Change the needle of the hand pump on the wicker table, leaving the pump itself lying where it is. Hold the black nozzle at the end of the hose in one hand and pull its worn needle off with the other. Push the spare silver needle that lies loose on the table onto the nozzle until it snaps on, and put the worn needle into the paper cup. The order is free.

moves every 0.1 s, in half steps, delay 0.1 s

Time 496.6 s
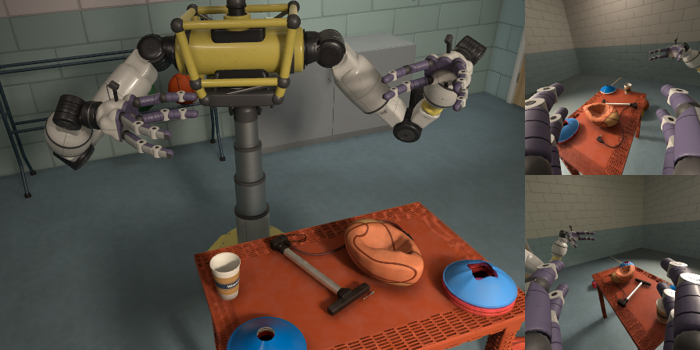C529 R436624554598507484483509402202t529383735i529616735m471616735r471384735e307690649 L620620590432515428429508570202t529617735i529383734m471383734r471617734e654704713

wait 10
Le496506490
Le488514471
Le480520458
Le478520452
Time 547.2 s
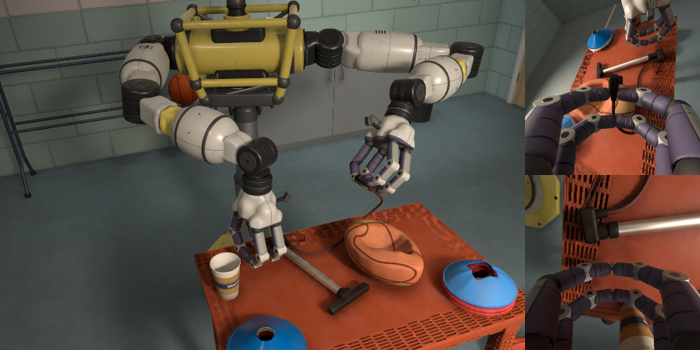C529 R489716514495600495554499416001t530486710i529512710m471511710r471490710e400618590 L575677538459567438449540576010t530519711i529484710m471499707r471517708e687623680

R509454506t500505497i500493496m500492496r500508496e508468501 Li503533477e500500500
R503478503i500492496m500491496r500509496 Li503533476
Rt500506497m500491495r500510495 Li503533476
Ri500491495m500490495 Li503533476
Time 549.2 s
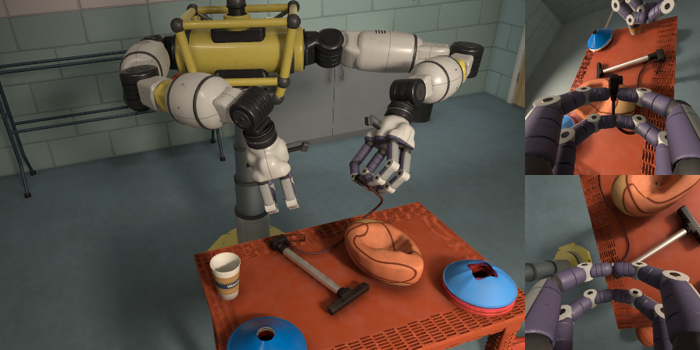C529 R511678532524594523506522403000t530487710i529513710m471510710r471491710e403608590 L575677538459567438449540576010t530519711i529484710m471499707r471517708e687623680

R542476530520530482500 Li503533476
R540476529522532483500t500514491i500478486m500478487r500521487 Li503533476
R540478529520530482500 Li503533476
R540476529520530482500i500477485m500477486r500523486 Li503533476
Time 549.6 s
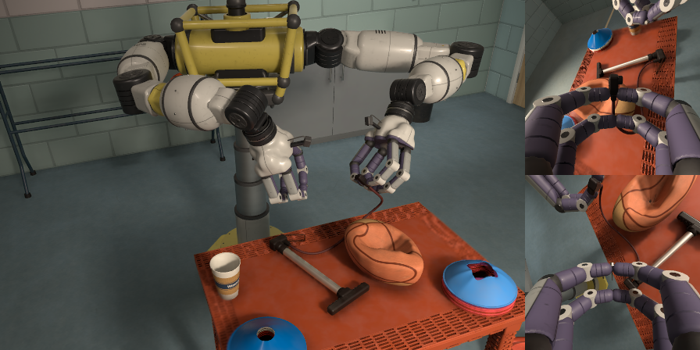C529 R520673538539588528487535407000t530487710i529513710m471510710r471491710e398612590 L575677538459567438449540576010t530519711i529484710m471499707r471517708e687623680

R539478531520530482500t500515490i500476484m500477485r500523485 Li503533476
R540476529520532482500 Li503533476
R542476530520532482500t500516489i500475483m500476484r500524484 Li503533476
R541478532520530482500 Li503533476
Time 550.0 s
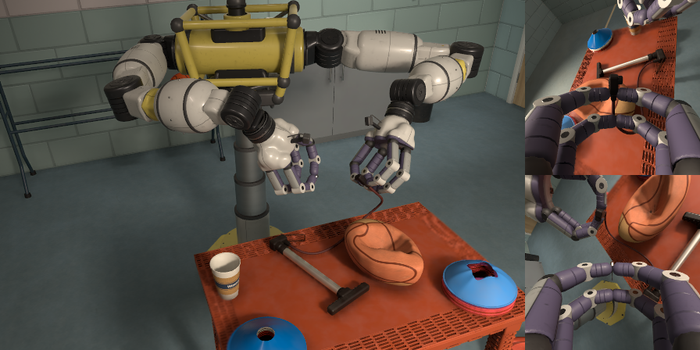C529 R529667544554579529472549417000t530487710i529513710m471510710r471491710e390617589 L575677538459567438449540576010t530519711i529484710m471499707r471517708e687623680

R546482531520530482500t500517489i500474483m500474483r500526483 Li503533476
R551486529520530482500e464530503 Li503533476
R557502525515524484500t500517488i500472481m500473482r500527482 Li504533476
R560520516509514489500 Li504533476
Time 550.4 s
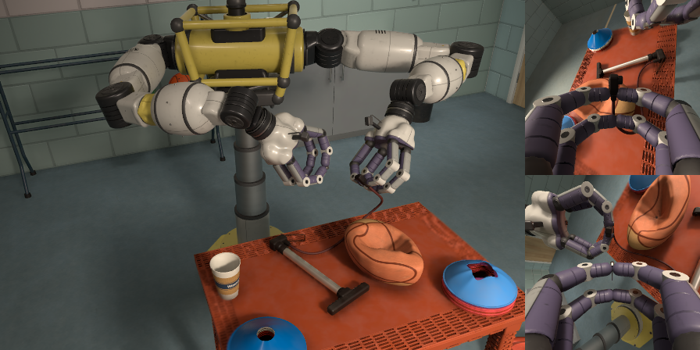C529 R539663550567569525461563433000t530487710i529513711m471510710r471491710e383622589 L575677538459567438449540576010t530519711i529484710m471499707r471517708e687623680

R559534509505506493500 Li504533476
R555540503t500519488i500471480m500472481r500528481 Li504533476
R545536501t500519487i500470479m500471480r500529480 Li504533476
R538530502 Li504533476
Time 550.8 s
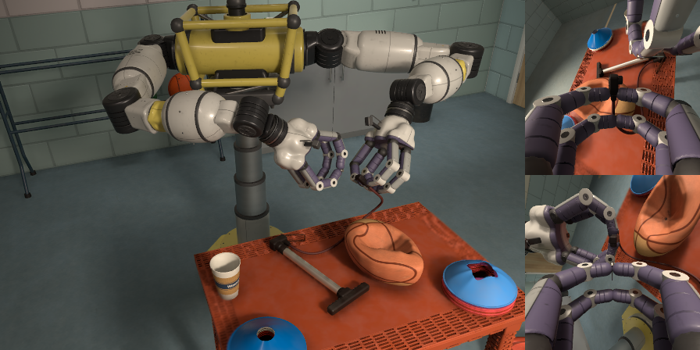C529 R551668552572565524459568438000t530487710i529513711m471510710r471491710e389627590 L575677538460567438449540576010t530519711i529484710m471499707r471517708e687624679

R530524501498502499500t500520486i500469478m500470479r500530479 Li504533476
R523518503 Li504533476
R513510501i500468477m500469478r500531478 Li504533476
Li504533476
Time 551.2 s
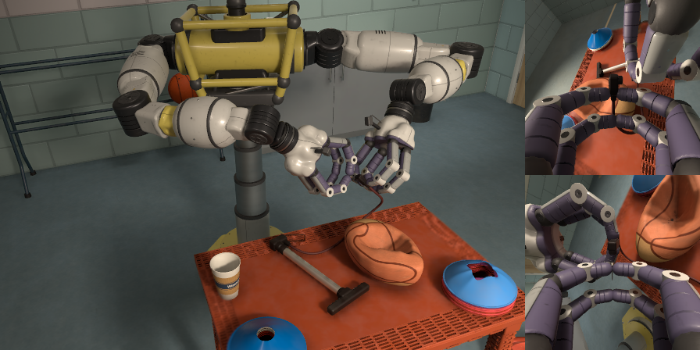C529 R558673553572565524460568438000t530487710i529513711m471510710r471491710e395630590 L575677538460567438449540576010t530519711i529484710m471499707r471517708e687624679

Li504533476
R500500500 Li504533476
Li504533476
R501498496 Li504533476
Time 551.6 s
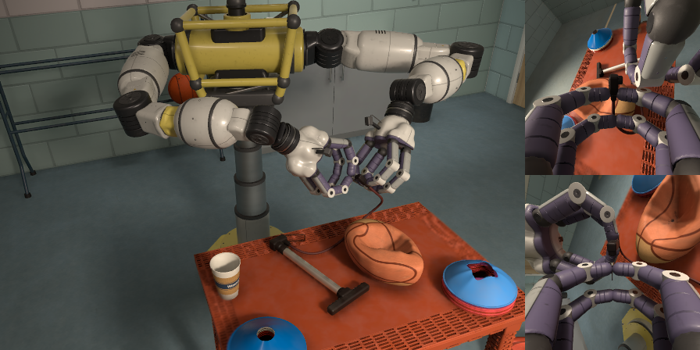C529 R558674553572565523459567438000t530487710i529513711m471509709r471491709e395630590 L575677538460567438449540576010t530519711i529484710m471499707r471517708e687623680

R502492490500502500500 Li504533476
R503490486 Li504533476
R505492487 Li504533476
R506494490502498501500 Li504533476
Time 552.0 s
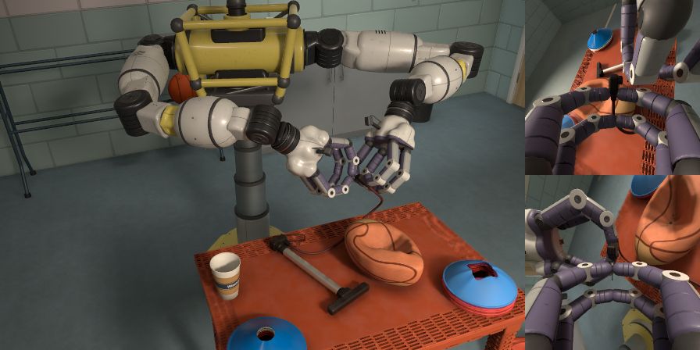C529 R559672551573565523459567439000t530487710i529513711m471509709r471491709e396629590 L575677538460567438449540576010t530519711i529484710m471499707r471517708e687623680

R506494490503498503500 Li504533476
R506494490503498503500 Li504533476
R507492488502498505500 Li504534476
R506492485502496505500 Lt499479488i504534476
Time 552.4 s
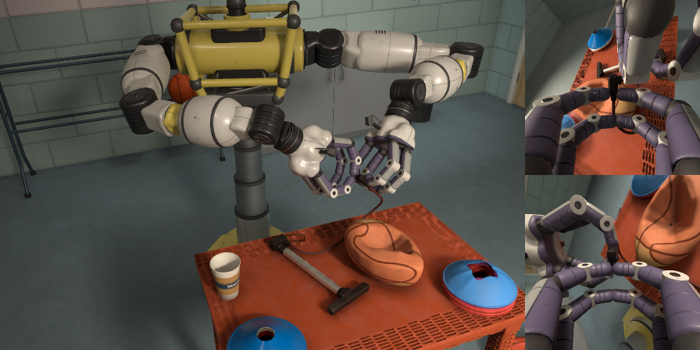C529 R560671549571565525459568439000t529487710i529513711m471509709r471491709e401628591 L576677538460567438449540576010t530518711i529483710m471499707r471517708e687624679

R507492483502496505500 Li504534475
R509492484502498505500 Li504535475
R507490483502498505500 Li504535475
R507490483502498505500 Lt501481489i504536475
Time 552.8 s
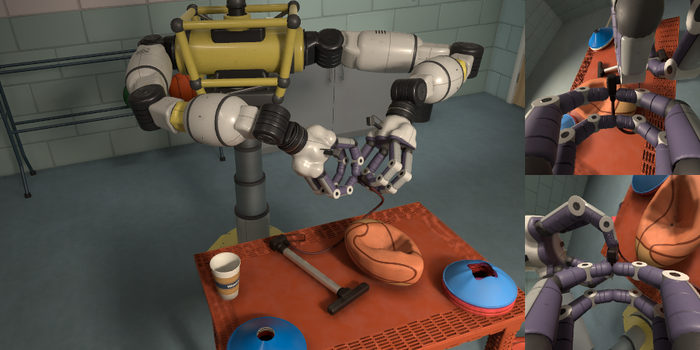C529 R561670547568567529459568440000t529487710i529513711m471509709r471491709e408625592 L576677537460567438448539576010t528517711i529481711m471499707r471517708e687624679

R507490481503498503500 Li504537475
R509492484501498503500 Lt501480486i500536478
hold
hold
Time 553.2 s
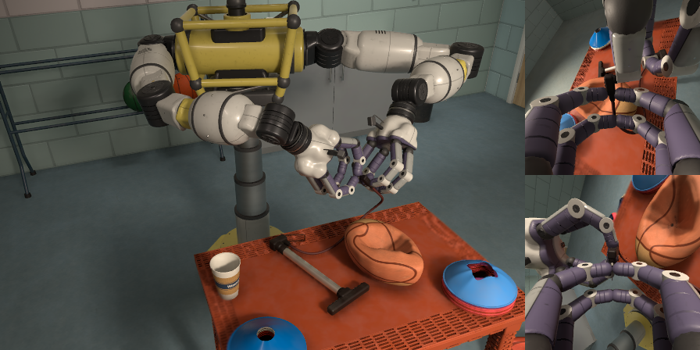C529 R561669546566568533459569440000t529487710i529513711m471509709r471491709e415623593 L577677537460568438447538576010t530515710i529479711m471499707r471517708e687624679

hold
R501500496496504499500
R499504504495506496500
R494508509496506494500
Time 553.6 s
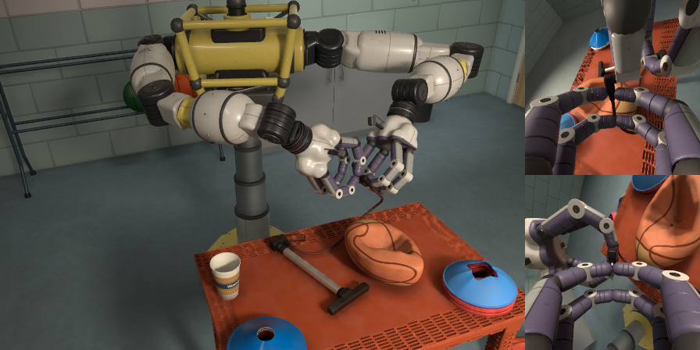C529 R561669546566568532458568440000t529487710i529513711m471509709r471491709e414623593 L577677537460567438447538576010t530515710i529479712m471499707r471517708e687624679

R494508510496504494500
R493512512496504494500
R491512516496504494500
R489510517496504494500
